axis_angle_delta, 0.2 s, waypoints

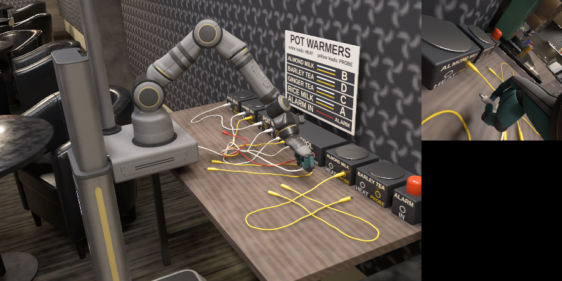R 447 -301 862, 11 -1 -99, 0 -100 1, 1, tips 15 29 90, 15 47 92, 5 38 53. Base. Camera -273 -1313 1513, 34 85 -40, 91 -40 -7

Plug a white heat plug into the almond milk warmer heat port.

position: 5.4 0.0 -1.6; rotation: 0.71 -0.09 0.70 0.7; gripper: 0.0; thumb: 0.2 1.7 -0.9; index: 0.4 -1.6 -1.1; middle: 0.0 0.0 0.1
base: 0.0 -0.1 0.0
